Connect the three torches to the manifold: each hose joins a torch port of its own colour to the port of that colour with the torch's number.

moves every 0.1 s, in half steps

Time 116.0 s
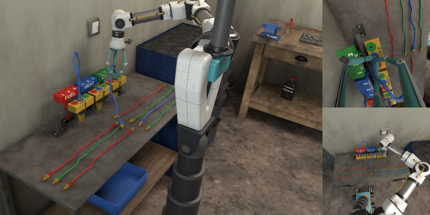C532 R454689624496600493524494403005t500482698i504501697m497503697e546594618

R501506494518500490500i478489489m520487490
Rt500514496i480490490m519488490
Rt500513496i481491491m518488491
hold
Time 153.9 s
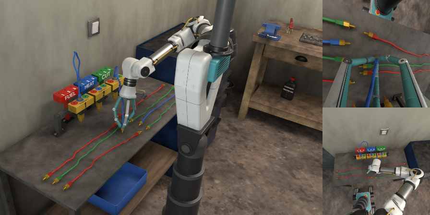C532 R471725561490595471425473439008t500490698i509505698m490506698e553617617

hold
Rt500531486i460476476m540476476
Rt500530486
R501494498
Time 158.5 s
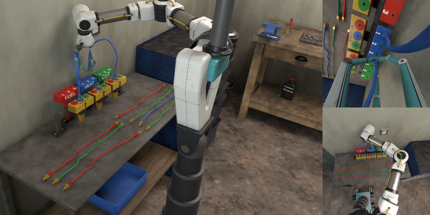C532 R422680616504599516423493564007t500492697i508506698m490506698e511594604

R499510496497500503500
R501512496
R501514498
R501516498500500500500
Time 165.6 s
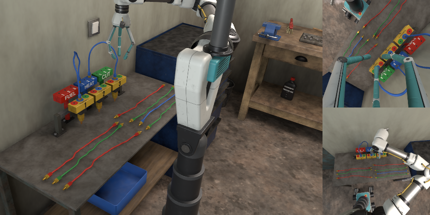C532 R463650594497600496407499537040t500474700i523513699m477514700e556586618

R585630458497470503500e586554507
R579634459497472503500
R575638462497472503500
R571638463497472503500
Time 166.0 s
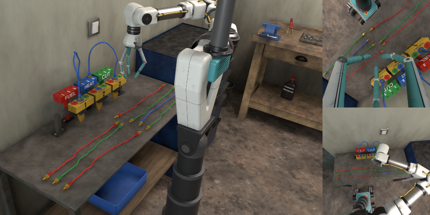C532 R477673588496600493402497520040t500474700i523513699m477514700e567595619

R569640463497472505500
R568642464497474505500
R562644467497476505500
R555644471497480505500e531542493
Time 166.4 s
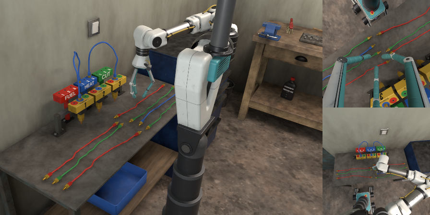C532 R488696582495599491400496505040t500474700i523513699m477514700e575603618

R540636478499486502500
R525624486499492502500
R512604491
R505582497500498502500
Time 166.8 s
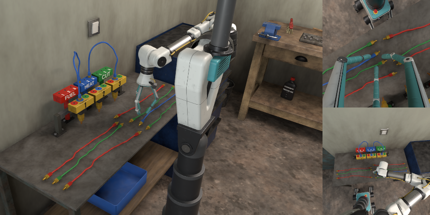C532 R493717580495599489400494499040t500474700i523513699m477514700e575609618

R503552497
hold
hold
hold
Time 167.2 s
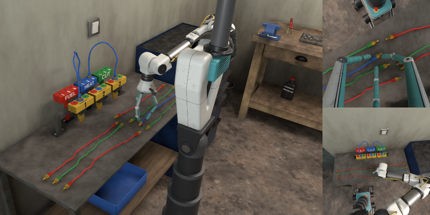C532 R493723580494599490400494499040t500474700i523513699m477513700e574612618

hold
R504510499500498500500
R506522501
R509530502
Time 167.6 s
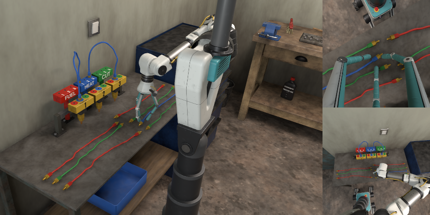C532 R493725580494599489400494498040t500474700i523513699m477514700e574612617

R506528501
R502522500
R500516498
R501512496
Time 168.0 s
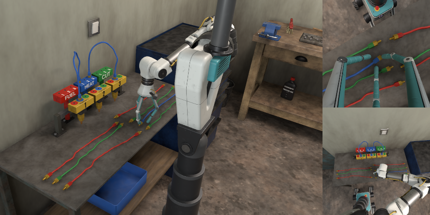C532 R494729581494599489400494498040t500474700i523513699m477513700e573614617

R501508496
hold
Ri499500501
R500500498
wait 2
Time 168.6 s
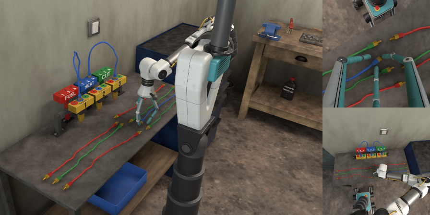C532 R494730580494599489400494498040t500474700i524513700m477513700e573614617

Rt500513500m511493500
Rt500513501m512492501
Rm508495501
Rm496502502
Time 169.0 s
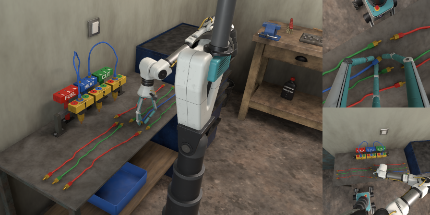C532 R494730580494599489400494498024t500487700i524513700m488507700e573614617

Rt500499500i500499500m490506503
Rt500497500i501499500m488508503
Rt500501500i503499501
Ri498501500m505497499
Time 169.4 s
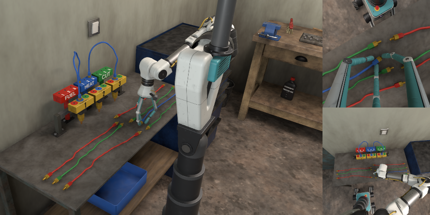C532 R494730580494599490400494498028t500485700i525512700m484510701e573614617

hold
hold
Ri499500500m502498500
Rt500499500i500499500m502499501
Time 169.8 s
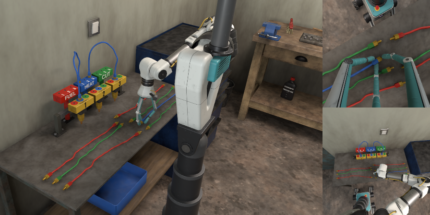C532 R494730581494599490400494498022t500488700i523514700m489507700e573614617

Rm503498500
Ri499500499m502499500
R501500498498500500500t500501500i499500500m505497499
R504500499487500505500
R507500503474500512500i499500500m504498499
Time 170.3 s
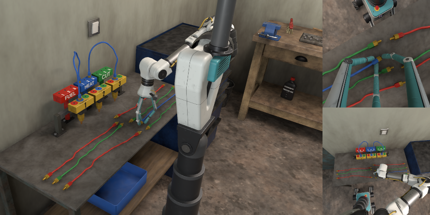C532 R494730581494599488400493498021t500487700i524513700m491505700e574614617

R508500506463500519500i498500500m502498500
R508500508460500522500i499500500
R509500510458500524500t500499500m500498500
R507500511458500524500t500498501m499498500
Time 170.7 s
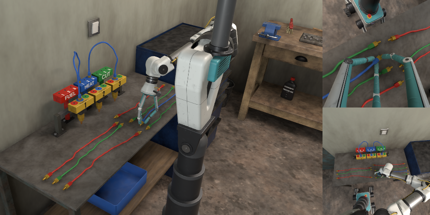C532 R495730581484594468401483500019t500488700i522513700m492506701e582612616

R507502511458500524500m499499500
R507502511458500524500
R504504509458502524500t500497501
R504504507456502525500e488516501
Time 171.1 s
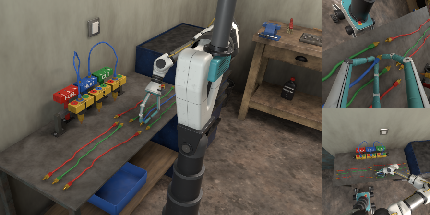C532 R495730581475583450404473504019t500488700i522513700m491505701e585612616

R504504507456502525500e478522503
R501504506457500526500t500496501m499500500
R501502506459500526500t500499500m503498499
R499502504461500526500
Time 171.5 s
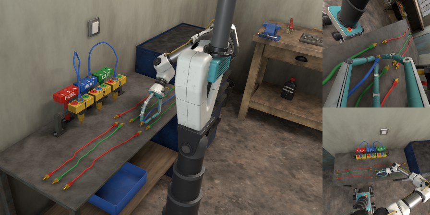C532 R495730582464563431408462513020t500488700i522513700m491505701e581616616

R499500502472502519500
R498496500482502512500
hold
hold
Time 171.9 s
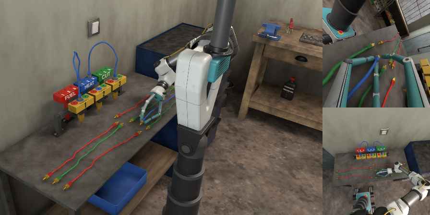C532 R495729582459551424412457519019t500487700i522513700m493504700e578621616

hold
hold
Rt500502499i497498499e500508498
Ri492495499
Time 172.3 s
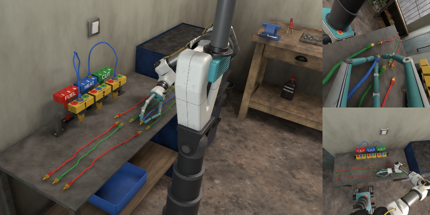C532 R495729582459550424412457519018t500487700i522513700m493504700e578621615

Ri489493499e507512494
Ri499500500m503498499
Rt500506498i498499498m509495496
Rt500510497i495497497m513493495
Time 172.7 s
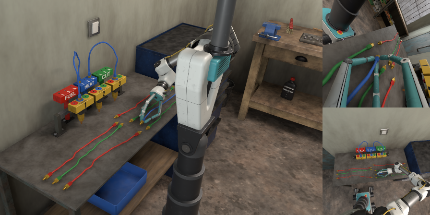C532 R495729582459550424412457519011t500488699i516509699m495503700e580622615

R499494496t500505499i497498499m505497498
Rt500503499i495497498
Ri496497499
Rt500502499i498498499m502500499
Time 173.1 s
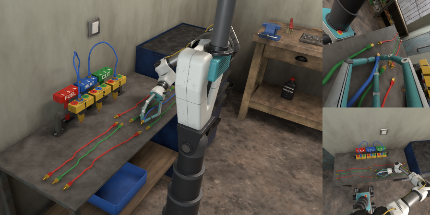C532 R495729582459550424412457519007t500491699i516509698m497502699e580622615

Rt500501499i498498499
Rm501500500
R501496498t500503499i495496498m503499499
Rt500507498i491494497m507496497
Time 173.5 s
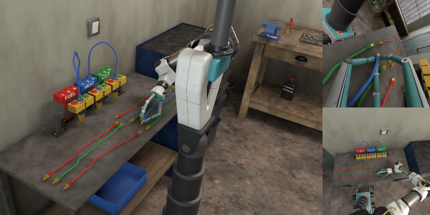C532 R495728582459550424412457519008t500491698i516509698m497502699e580622615

Rt500508497i489493496m510495496
hold
Rt500505498i492495497m506497497
R500498498t500502499i497498499m502499499
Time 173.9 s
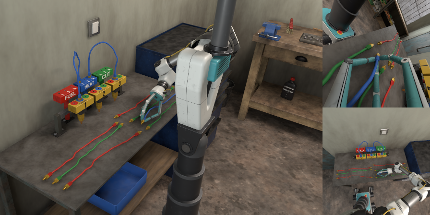C532 R495728582459550424412457519006t500492698i515509698m498502698e580622615

R500500498t500499500i501500500m499500500
Rt500499500i501501500m499501500
R501494496502500500500t500498500i502501500m498501500
R501482496507500496500t500498500i502501500m498502500
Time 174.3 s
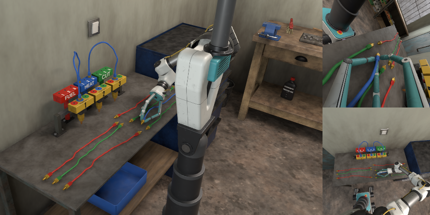C532 R495729582459550424412457519009t500490698i517510698m497502698e580622615

R501470494516500490500t500493500i505503500m493504500
R498466492531500483500t500487501i510506501m483509501
R497466488544500475500t500488501i509506501m484509501
R494468485555500471500i505503501m489506501
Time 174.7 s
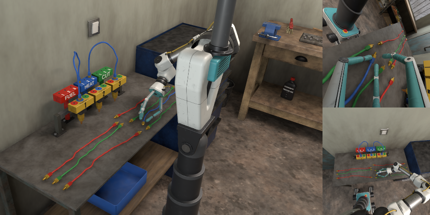C532 R495726582464563431409462513037t500477699i526515699m481511699e585615615

R492468481560500467500t500497500i500500501
R487468480564500467500i498499500
R485468481566500466500i497498500
R484472483565502469500i497498500
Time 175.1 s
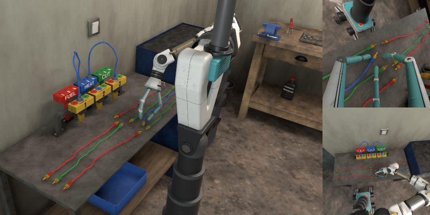C532 R495723580479587455403477502042t500474699i526515699m478513700e588610615

R484476485560502474500
R487482489550502478500e447506512
R491484490541502482500
R494488493528502487500
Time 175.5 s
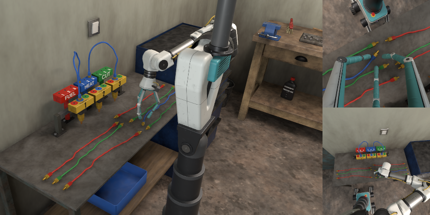C532 R494721580492598483400491497040t500474699i523514699m478513700e580611617

hold
hold
hold
R500498498
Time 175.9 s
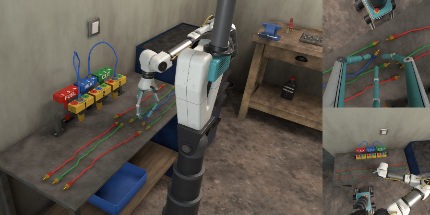C532 R494720580495599489400494498040t500474699i523514699m478513700e577612617

R500498498
hold
hold
R503502495500484500500
R503506495500470500500
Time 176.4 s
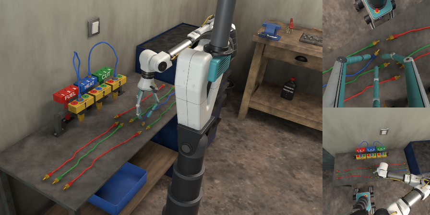C532 R494721580495599489400494496040t500474699i523514699m478513700e576612617

R505510495500454500500
R505512495502446500500
R505512495500448500500
R505510495500454500500
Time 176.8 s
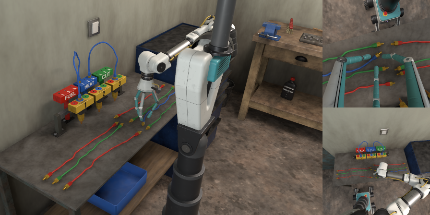C532 R495723580498599488405494470040t500474699i523514699m478513700e574613617

R505506495500470500500
hold
hold
hold
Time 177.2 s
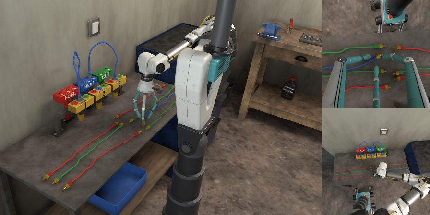C532 R495724580499599488409494458040t500474699i523514699m478513700e574613617

hold
R501510498
R501522498
R501528498
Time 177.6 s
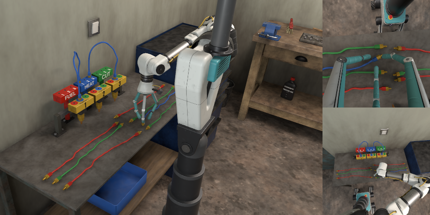C532 R496726580500599488409495458040t500474699i523514699m478513700e573614617

R500528498
R500522498
R501516496
R501512498
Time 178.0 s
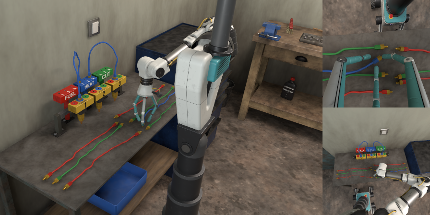C532 R495729579499599488409494458040t500474699i524514699m478513700e572615617

R501510498i499499500
hold
hold
Ri498499500
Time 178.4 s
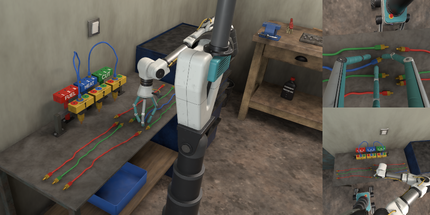C532 R496730579499599488409494458039t500474699i523513699m478513699e572616617

hold
Rm498500500
hold
Rt500513500m510494500
Rt500510502m511493501
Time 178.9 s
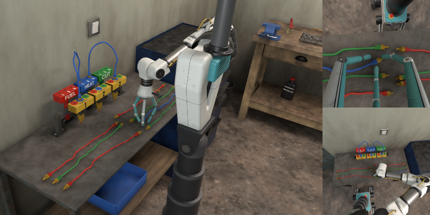C532 R496730579499599488409494458035t500477699i522513699m480512699e572616617

Rm508495501
Rt500499502m497501503
Rt500497502m496501503
Rm497501503
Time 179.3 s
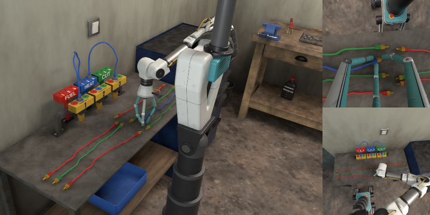C532 R496730580499599488409495458025t500484701i522513699m487508701e572616617

Rt500496501m496503502
Rt501496501m494505503
Rt501496501m492506503
Rt501495501m491507503
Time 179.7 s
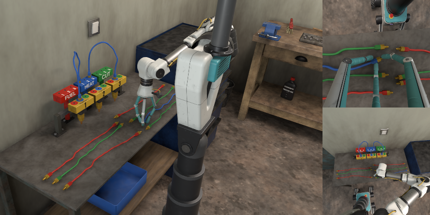C532 R495730579499599488409494458026t500482702i522513699m486507702e572616617

Rt501495501m490508503
hold
hold
hold
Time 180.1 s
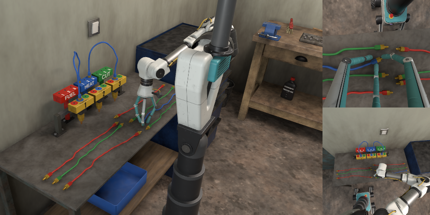C532 R496730579499599488409494458029t500480702i522513699m485509702e572616617

R503504503486500501500
R504504507470500503500
R503504512458502504500
R503506512454502505500
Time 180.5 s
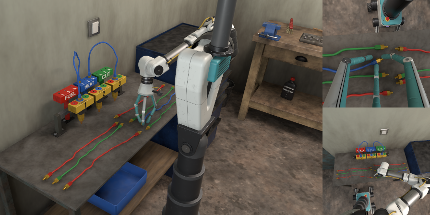C532 R496729580498597477409489459030t500480702i522513699m484510702e574614617

R502506510452500505500
R502508510452500505500e494498501
R502508508450500506500
R501510506450500506500
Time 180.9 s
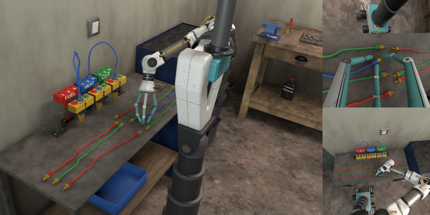C532 R496729581496588453410477464030t500481702i522513699m484511702e575613617

R501510504450500506500m493502502
R501510504452500505500
R500510502452500505500
R500510502450500506500
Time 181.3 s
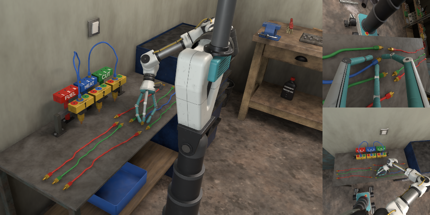C532 R496729581495573432410467471031t500481701i522513699m483513703e570617617

R498510500450500507500
R498510500452502507500
R498506499466502506500
R499504496
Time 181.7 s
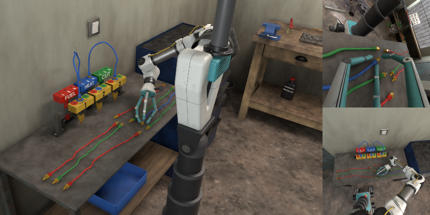C532 R496729582493553416411458481032t500480702i522513699m482513703e562626615

R501502494492500502500m499498501
hold
hold
Rm498499500
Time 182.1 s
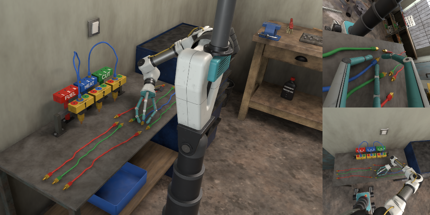C532 R496729581492551414411457483032t500479702i522513699m483513704e561627615

hold
Rt500509497i495497500m507493495
R501500494i490495500
R501498496t500507498i490494500m505494497
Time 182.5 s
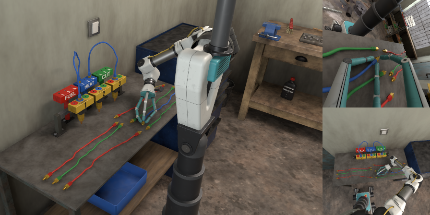C532 R496729581492551414411457483017t500486700i515509700m489509700e561628615

R501498496t500505499i498499499m506493498
Rt500512496i493496496m515489494
R501498498t500518493i486492493m522484490
R501496498t500519493i485491494m520484490
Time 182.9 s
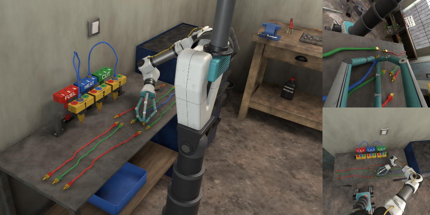C532 R496729581492550414411457483007t500488699i508504696m499510698e561628615

R501494498t500517494i490494496m515483492
Ri491496497m512484493
R500494498t500514495i493497498m509485494
Rt500513496i494498498m507485495
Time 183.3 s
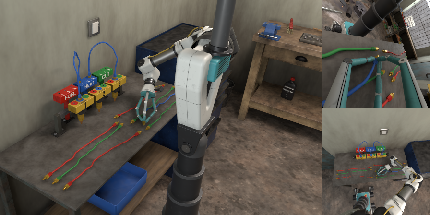C532 R496729581492550414411457483007t500489699i508503696m501510698e561628615

Rt500512496i496499499m505486496
Rt500511496i497500499m505487496
Rt500511497i498500500m504488497
Rt500510497m503488497
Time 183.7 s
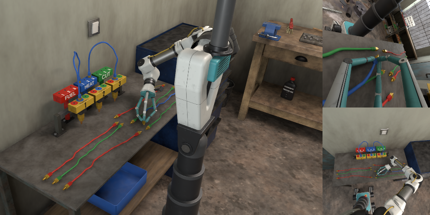C532 R496728581492550414411457483008t500488699i509504696m500510698e561628615

Ri498500500
Rt500509497i499501500m503488497
R501498496t500505498m501494498
R501500496t500501500i499500500m500499500
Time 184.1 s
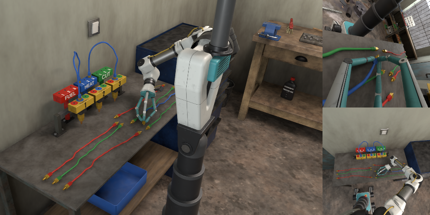C532 R496729581492550414411457483009t500488699i509504696m499511698e561628615

Rt500499500i501500500m499500500
R501498498t500499500i502500500m499500500
R501490498504500501500t500498500i503501500m498501500e501488504
R501476496512500499500t500498500i503502500m498501500
